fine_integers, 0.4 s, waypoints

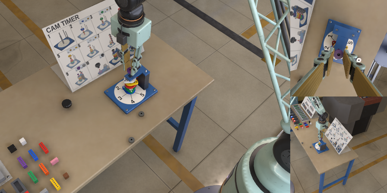R 680 50 976, 0 0 -100, -98 -17 0, 26. Camera 85 585 1860, 41 -43 -80, -68 -73 5
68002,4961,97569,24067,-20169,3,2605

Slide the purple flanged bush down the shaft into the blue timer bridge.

68009,4978,95095,24073,-20179,21,1593
